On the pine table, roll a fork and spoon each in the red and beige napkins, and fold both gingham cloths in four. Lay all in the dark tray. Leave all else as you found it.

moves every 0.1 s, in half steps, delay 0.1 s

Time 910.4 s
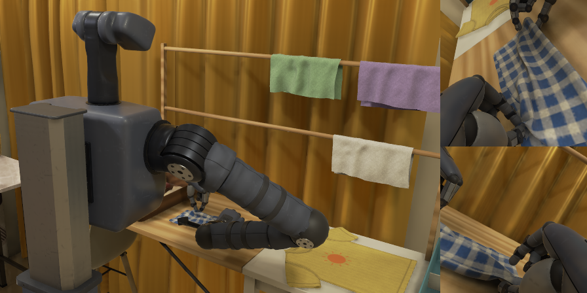C517 R514667568517575564543436564013t515527624i515567625m507543574r490540566l479539560e557618478 L487669610500600497410501543000t515461623i516446624m507455563r490457556l478458551e402579609

R492498486t500497500i500502500 L503500503503500497500
R497490489496496501500 L501500504504500499500
R500478492492492502500 L503500503506500498500
R503468495489490503500 L503500503505500496500
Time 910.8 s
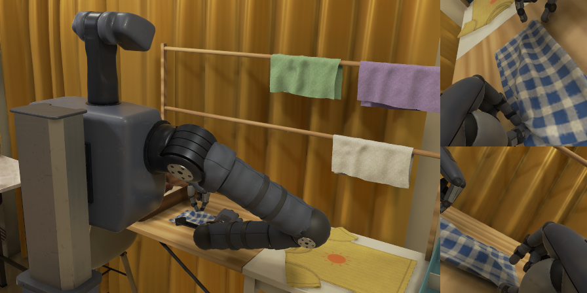C517 R512665565516576563542437566016t515525624i515568625m507543574r490540566l479539560e557617477 L488669611502600500410502543000t515461623i516446624m507455563r490457556l478458551e402578609

R505460494489488503500 L504500505505500496500
R505464496489488503500
R503472497490490503500 L501500502502500499500
L501500502502500499500
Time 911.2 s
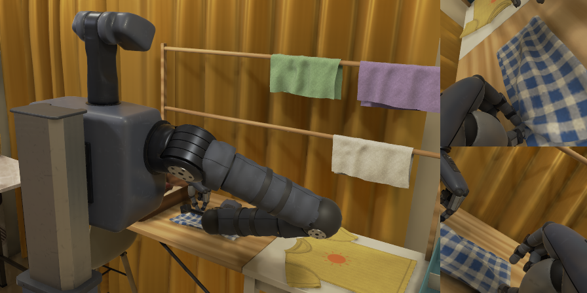C517 R513658564509582557537445574017t515524624i515569625m507543574r490540566l479539560e562609473 L488669612504600503410502543000t515461623i516446624m507455563r490457556l478458551e402578609

R500496500
hold
hold
L499502498500502500500
L499506498499502498500
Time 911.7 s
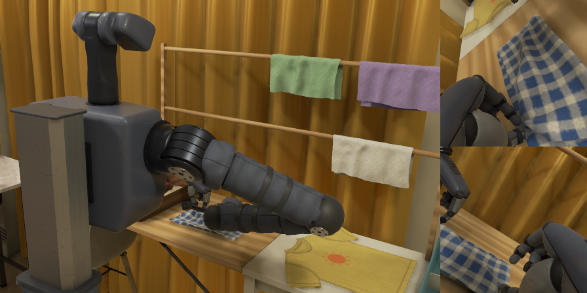C517 R513656564508583556537446575017t515524624i515569625m507543574r490540566l479539560e563607472 L489669612504600504410502543000t515461623i516446624m507455563r490457556l478458551e402578609

L498506499499502498500
L498506499499502498500t501492498
Lt501495499i501504499m499500502r500501502l500500501
Lt500504501i499496501m499501505r500501504l500501503
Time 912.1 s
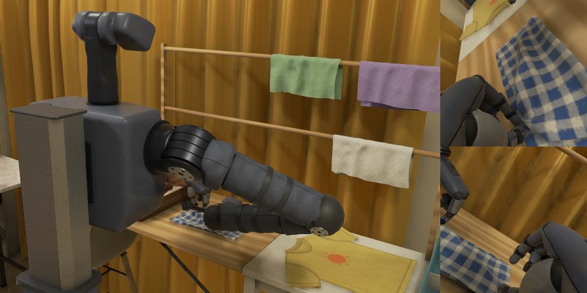C517 R513656564508582556537445575017t515524624i515569625m507543574r490540566l479539560e563607472 L489670612505600503411503545000t515461623i516445624m507455563r490457556l478458551e401579609

L498504501t500516501i499484501m500503508r500503507l501502507
L496506501t500518501i499482501m500501509r500502508l501502506
L496504501t500519501i499481501m500500506
L494504502t500515501i499487501r500500502l500500502
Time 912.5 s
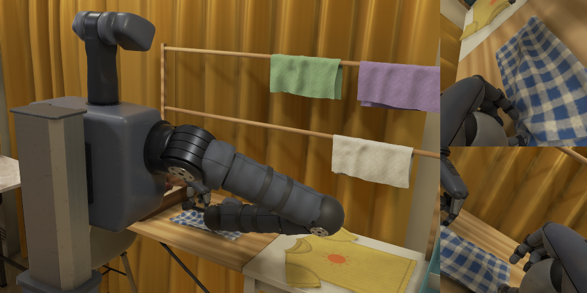C517 R513656564508582556537445575017t515524624i515569625m507543574r490540566l479539560e563607472 L488670612506600503411503545012t515472623i516433625m506457572r490460564l479461558e401580609

L492504502498500499500t500512501i499491501m500500502r500500501l500500502
L493504504t500510501
L491506505t500497501i500502500
L491506505t501488499i501510498m500500498r500499498l500500498
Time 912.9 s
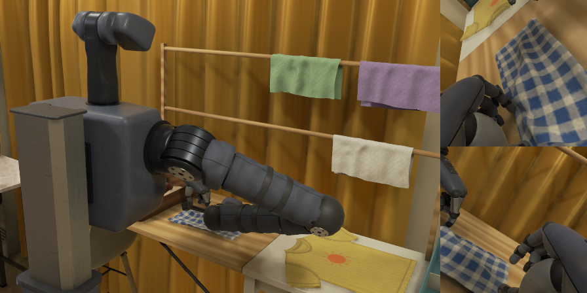C517 R513656564508582556537445575017t515524624i515569625m507543574r490540566l479539560e563607472 L487670612506600503411504545026t515481624i515422626m506457574r490460566l479461560e400580609

L493506504499500498500t502483498i502516498m500500497r500500497l501500497
L494506502i501512498m500500497
Lt501491498i501508499m500500497r500500497l501499497
L498504501t500497500i500502500m500500497r500500497
